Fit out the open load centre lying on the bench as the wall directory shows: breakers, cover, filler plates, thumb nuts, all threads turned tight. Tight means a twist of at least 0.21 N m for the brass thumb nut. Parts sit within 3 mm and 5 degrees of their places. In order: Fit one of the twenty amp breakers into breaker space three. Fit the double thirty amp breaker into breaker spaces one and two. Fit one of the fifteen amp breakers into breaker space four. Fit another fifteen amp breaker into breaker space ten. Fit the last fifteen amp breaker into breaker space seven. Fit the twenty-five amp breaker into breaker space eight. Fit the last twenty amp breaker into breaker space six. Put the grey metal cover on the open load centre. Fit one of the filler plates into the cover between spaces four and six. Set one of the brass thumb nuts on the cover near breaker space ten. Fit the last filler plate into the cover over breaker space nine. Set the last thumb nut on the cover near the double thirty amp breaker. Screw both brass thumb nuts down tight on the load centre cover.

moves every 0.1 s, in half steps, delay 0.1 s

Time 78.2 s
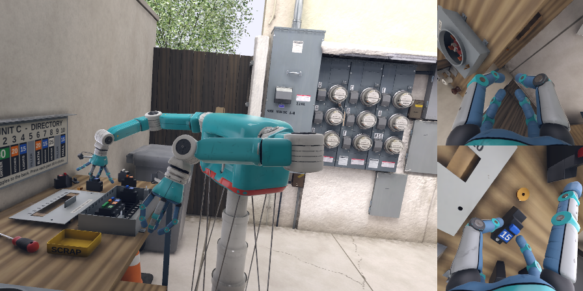C510 R357615594479598503513500599034t500476623i595500610m500524623r406500610e416540643 L465583418467590472500530595027t500521623i521500623m500480623r479500623e553528419

hold
Rt500504500i501500499m500496500r498500498
Rt500511500m500489500
Rt500508497m500487495r499500499
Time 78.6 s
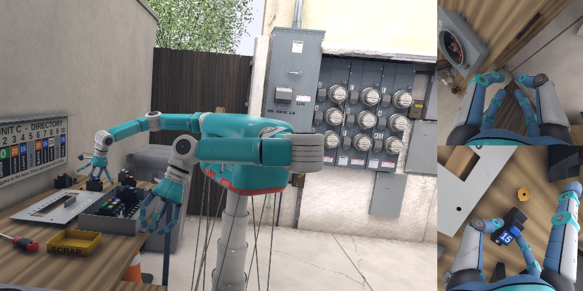C510 R357615594479598503513500599026t500480623i594500610m500520623r406500610e416540643 L465583418467590472500530595027t500521623i521500623m500480623r479500623e553528419

Rt500502500i502500498m500497500r498500498
Rt500508496i501500499m500489494
Rt500522488i499500501m500473483r501500500
Rt500531478i497500503m500461466r503500502
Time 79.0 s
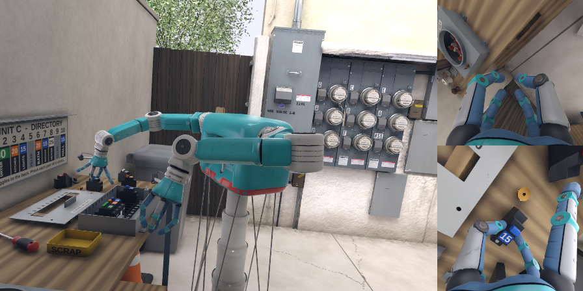C510 R357615594479598503513500599020t500483622i594500611m500516622r406500611e416540643 L465583418467590472500530595027t500521623i521500623m500480623r479500623e553528419

Rt500531476i495500504m500459462r505500504
Rt500529477i494500504r504500503
Ri495500504r502500502
Ri495500504r502500501
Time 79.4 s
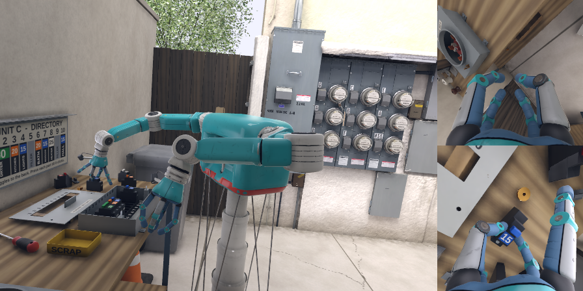C510 R357615594479598503513500599017t500486622i587500616m500516622r414500617e416540643 L465583418467590472500530595027t500521623i521500623m500480623r479500623e553528419

Ri495500503
Ri498500502r501500501
R502494500i498500501r504500502
R502480500i498500501r504500502
R504464498
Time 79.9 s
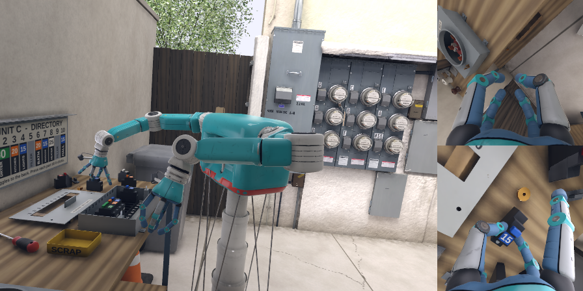C510 R357615594479598503513500599017t500486622i584500618m500516622r416500618e416540642 L465583418467590472500530595027t500521623i521500623m500480623r479500623e553528419

R515448487496498504500t500528478i497500501r503500501
R530436474493498509500i497500501r504500502
R543422461491498513500i497500501r504500502e508456530
R551416450489496515500i496500502r504500502e510450521
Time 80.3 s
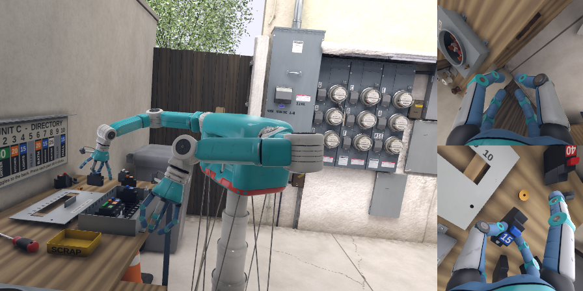C510 R361604590475597499512504599017t500486622i579500620m500516622r422500621e418532647 L465583418467590472500530595027t500521623i521500623m500480623r479500623e553527419

R560422442487496515500e509458517
R570438435487496513500e504476506
R575458427486496507500
R579480420488496503500
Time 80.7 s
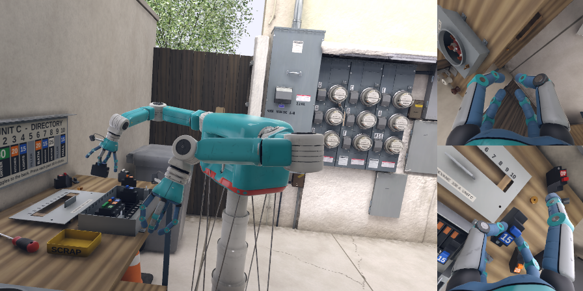C510 R374588576465593489508514599017t500486622i576500622m500516622r425500622e419526649 L465583418467590472500530595027t500521623i521500623m500480623r479500623e553528419

R580494416494496498500
R580498416500496494500
R581498418505496490500
R579496420511498489500
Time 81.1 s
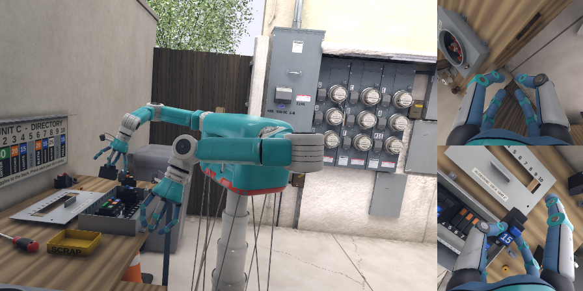C510 R392588559468594486505517598017t500486622i576500622m500516622r425500622e415528636 L465583418467590472500530595027t500521623i521500623m500480623r479500623e553528419

R571494427517500489500e489490399
R560498438519500491500e495492402 Le500498500
R545506455518500493500
R532516470512500495500
